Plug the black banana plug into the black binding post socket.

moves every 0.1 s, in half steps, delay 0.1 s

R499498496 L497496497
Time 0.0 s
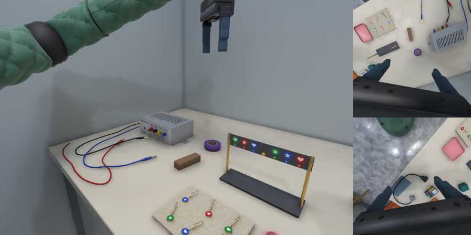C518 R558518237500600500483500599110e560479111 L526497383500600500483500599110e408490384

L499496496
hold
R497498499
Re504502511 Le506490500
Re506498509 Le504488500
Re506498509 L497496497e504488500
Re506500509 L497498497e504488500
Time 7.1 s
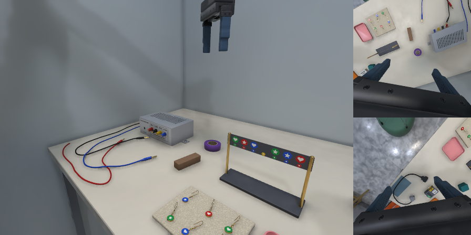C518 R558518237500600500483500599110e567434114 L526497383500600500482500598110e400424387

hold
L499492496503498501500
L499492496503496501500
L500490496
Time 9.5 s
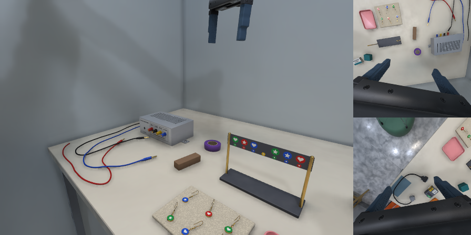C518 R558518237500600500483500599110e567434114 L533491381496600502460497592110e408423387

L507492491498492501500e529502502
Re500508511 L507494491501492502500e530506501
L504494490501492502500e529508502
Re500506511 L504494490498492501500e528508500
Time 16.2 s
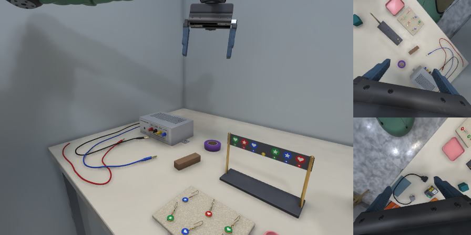C518 R558518237500600500483500599110e567434114 L521500383487596477403493524110e401452384

L496498495e517536493
L500500494499496498500e519542493
L503504490501494497500e518546491
L504508488500492496500e517550489
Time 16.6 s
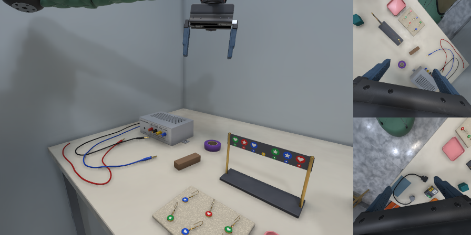C518 R558518237500600500483500599110e567434114 L521501383488596476403493522110e401454384

L507512484500490496500e516556487
L509514484500488494500e516560485
L510516483500486494500e514566481
L509518484499482492500e513570478
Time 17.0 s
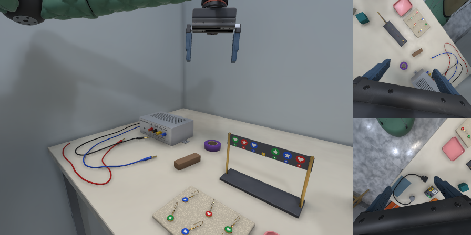C518 R558518237500600500483500599110e567434114 L524504380493597476401497514110e401462382

L509520484499478492500e509572475
L509522484499476492500e508576471
L507522484499474492500e507578469
L503524486498470490500e501580465
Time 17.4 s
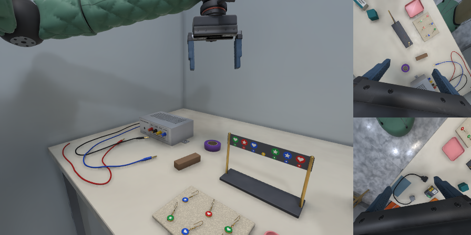C518 R558518237500600500483500599110e567434114 L526509377503597474400503498110e400476377

L498526490496468491500e497580460
L494526496496466491500e493578455
L487528499496462491500e490578452
L480528504494460491500e486580448
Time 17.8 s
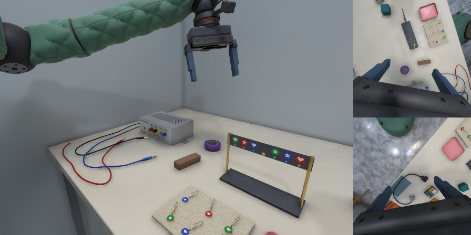C518 R558518237500600500483500599110e567434114 L526515376516595474404509474110e397493368

L475530508493458492500e482576445
L468532513493456494500e479572442
L457534517493454494500e475570437
L450534520493452494500e472568434
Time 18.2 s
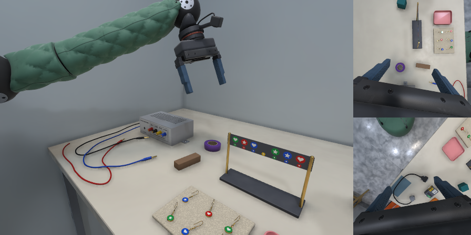C518 R558518237500600500483500599110e567434114 L520522379529593476418512444110e391509356

L442536523492452497500e470560435
L435538526492452497500e467556433
L429536528493452498500e466550432
L424536526493452498500e466546432
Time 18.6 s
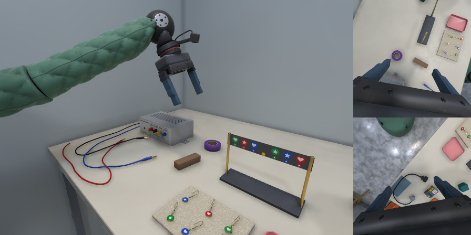C518 R558518237500600500483500599110e567434114 L508531384540590483443510418110e382523340

L418536526494452500500e465540432
L413536526494454500500e465536434
L415532523494458500500e467530440
L416530521496460501500e471526443
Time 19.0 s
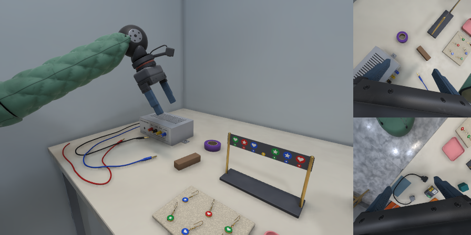C518 R558518237500600500483500599110e567434114 L491539390544589493474505403110e372532325

L417528518496464501500e472520446
L422524514496466501500
L425522512497470503500
L433518509497474503500
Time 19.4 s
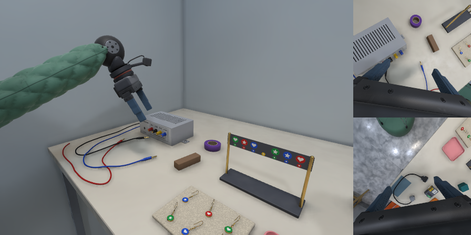C518 R558518237500600500483500599110e567434114 L473545394544590502501501400110e365537311

L442512506499478503500
L454510503499482503500
L464506501498486501500
L475504501500490500500
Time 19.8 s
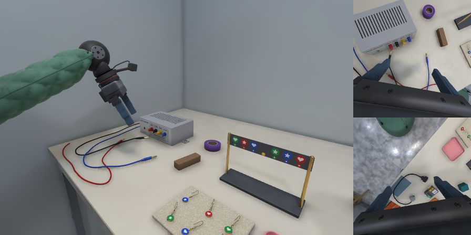C518 R558518237500600500483500599110e567434114 L462549396542590507516500401110e360539303

L487500501
hold
hold
hold
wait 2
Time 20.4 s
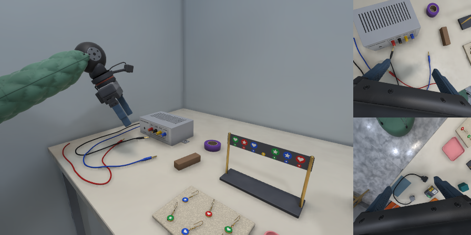C518 R558518237500600500483500599110e567434114 L460549397542590508519500402110e359540301

L501496497
hold
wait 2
L501508513499500498460
L503520529501500497460e512498519
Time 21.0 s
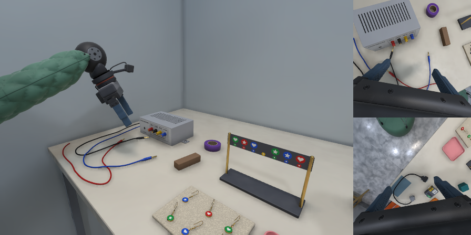C518 R558518237500600500483500599110e567434114 L460549397542590508519500402110e360540301

L507534545502502495460e518498525
L509540555502502495460e526500526
L508540553502500495460e530500527
L507536545502500495460
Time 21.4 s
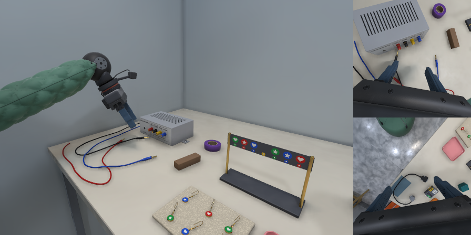C518 R558518237500600500483500599110e567434114 L462556406545589508518500402066e363540305

L505532535
L504526531501502497500
L504526526500502496500
L503528525
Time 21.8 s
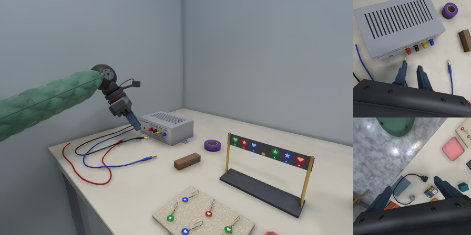C518 R558518237500600500483500599110e567434114 L464564414547588508517500402026e367540308

L502526521501500497500
L502520516
L501510508
hold
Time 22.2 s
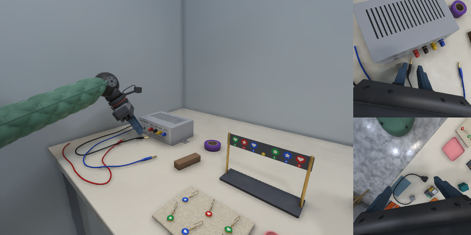C518 R558518237500600500483500599110e567434114 L465571419549587508517499401026e370540310

hold
hold
L501506497502500499500
L504516499
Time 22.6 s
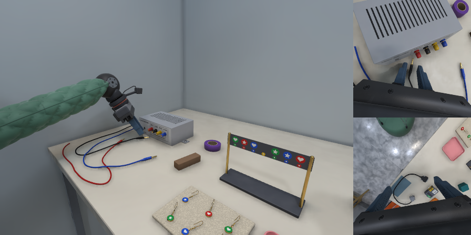C518 R558518237500600500483500599110e567434114 L465571420549587508517500401026e370540310

L503518497
L501512497
L499508498
L497506499
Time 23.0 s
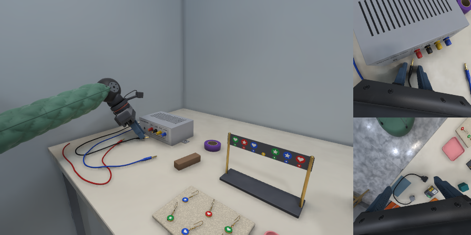C518 R558518237500600500483500599110e567434114 L466575420549587508517500401026e371541309

L497502499
hold
hold
L499496498502498499474
hold
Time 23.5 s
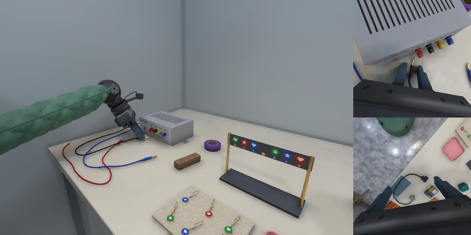C518 R558518237500600500483500599110e567434114 L465576420549587509517500401026e371541308

L499496498500500500500
hold
hold
hold
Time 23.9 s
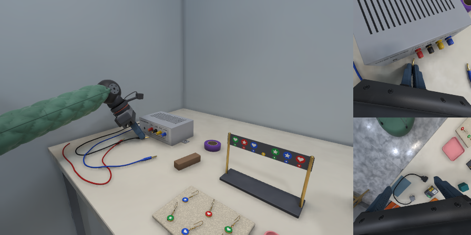C518 R558518237500600500483500599110e567434114 L466576420549587509517500402007e371542308

hold
L490488485500496500500
L483480474500488500500
L489476468499478498500
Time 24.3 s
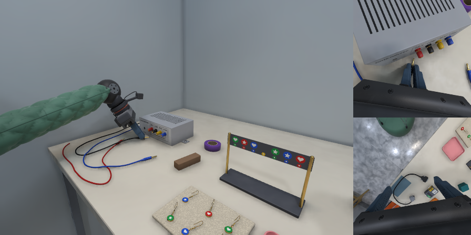C518 R558518237500600500483500599110e567434114 L465576419549587509518500402007e371542307

L500476468499470498500e510520460
L507478469500464500500
L510482472500462500500
L513484473500462500500e555534450
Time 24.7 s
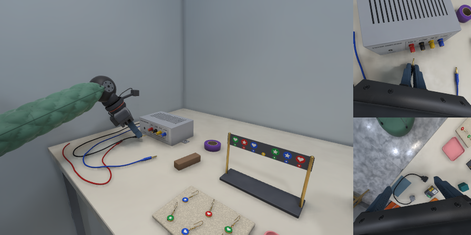C518 R558518237500600500483500599110e567434114 L464571413547586519538500407007e371546298

L514482475500460500500e592544438
L513484480500464500500e612544436
L512486482501470502500e612536445
L513488490501478502500e594522465
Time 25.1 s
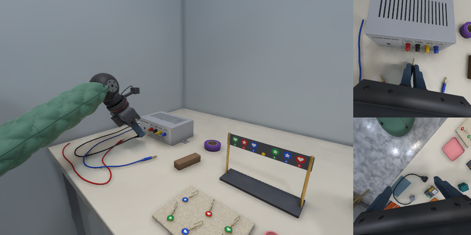C518 R558518237500600500483500599110e567434114 L467568408540586531562499421007e386554284

L513492499500486500500e568510486
L506496504500494500500e540504499
hold
L499496498
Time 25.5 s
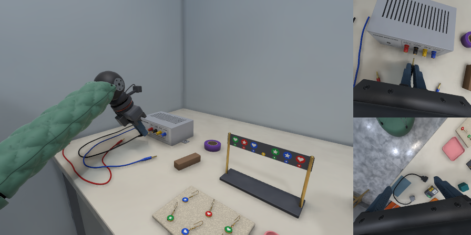C518 R558518237500600500483500599110e567434115 L470567407536587535571500429007e400558278

hold
hold
hold
L503498501e523500504
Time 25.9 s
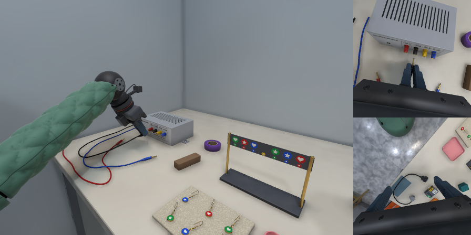C518 R558518237500600500483500599110e567434114 L470567407536587535570500429007e400558278

L507498506e538502504
L509498507e546502503
L507496506e546502503
L504494505e544500502
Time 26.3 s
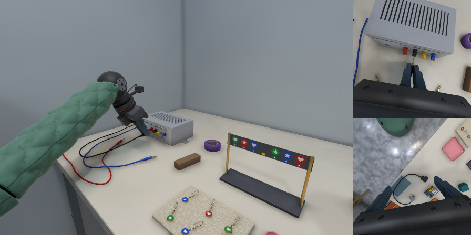C518 R558518237500600500483500599110e567434114 L471568408536587535570500429007e406558278

L506494504e542500503
Le527498504
L500498500
L499498498500500500500
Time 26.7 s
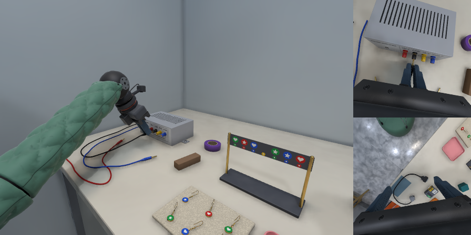C518 R558518237500600500483500599110e567434114 L472567410535587535570500429007e412558277

hold
hold
L503498503e524500506
L507498508e539498506
L511498511e546496508
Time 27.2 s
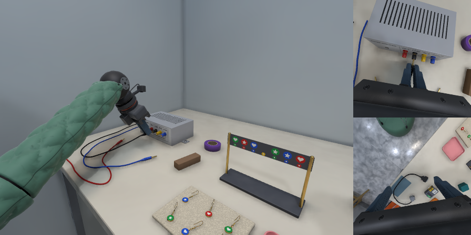C518 R558518237500600500483500599110e567434114 L473567410535587535570500429007e414558277

L513498510e544496508
L513496510e534496510
L513496512
hold
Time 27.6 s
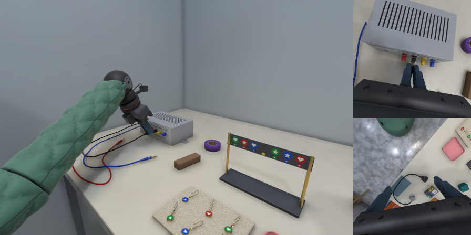C518 R558518237500600500483500599110e567434115 L474567411535587534571500429007e421558278

L505496507
L501496502
L497496497
L496496495
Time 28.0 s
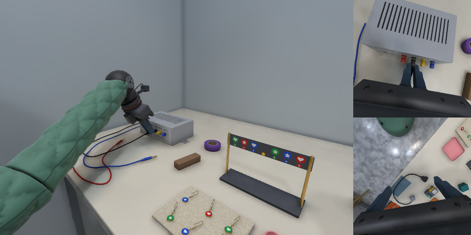C518 R558518237500600500483500599110e567434115 L475568412535587534571500429007e421558278

hold
hold
L497496497500500500523
hold
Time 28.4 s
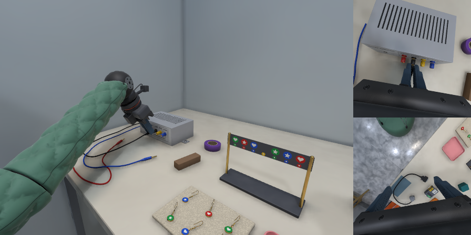C518 R558518237500600500483500599110e567434114 L475568412535587535571500429007e421558277

hold
hold
L497492497
L493478494
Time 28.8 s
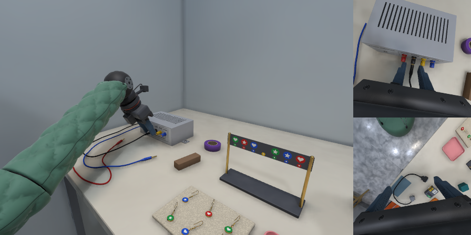C518 R558518237500600500483500599110e567434114 L475568412535587535571500429030e421558277

L489460487
L478442477e494500502
L467430466e487502499
L461430462e486502497
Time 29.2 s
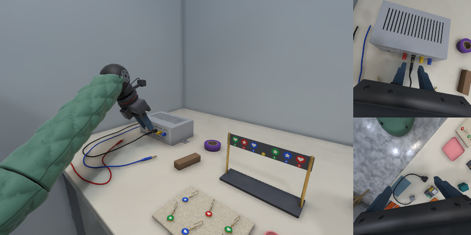C518 R558518237500600500483500599110e567434114 L472561409535587535571500429030e420558277

L466436462e490500497
L473450470
L479468480
L489484489
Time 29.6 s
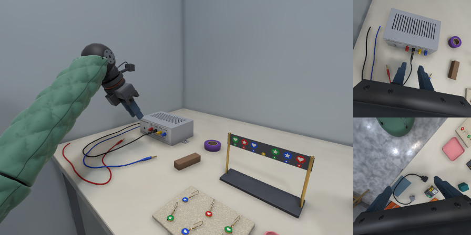C518 R558518237500600500483500599110e567434114 L465548402535587536571500429030e417559275

hold
L499496498
hold
hold
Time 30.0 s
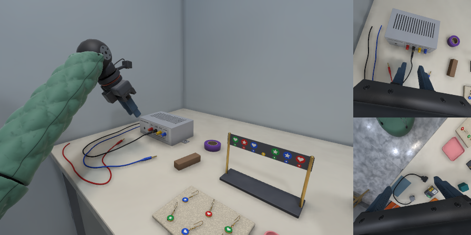C518 R558518237500600500483500599110e567434115 L464546401535587535571500429030e417559275

hold
hold
hold
hold
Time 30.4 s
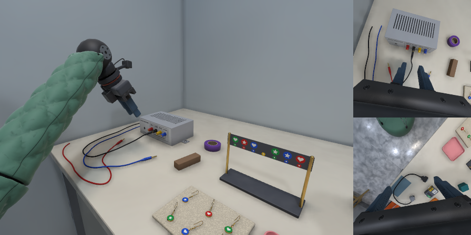C518 R558518237500600500483500599110e567434114 L464546401535587535571500429030e417559275

hold
hold
hold
hold
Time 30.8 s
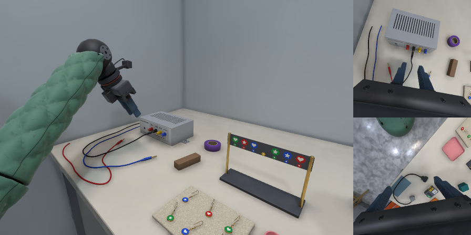C518 R558518237500600500483500599110e567434114 L464546401535587535571500429030e417559275

done
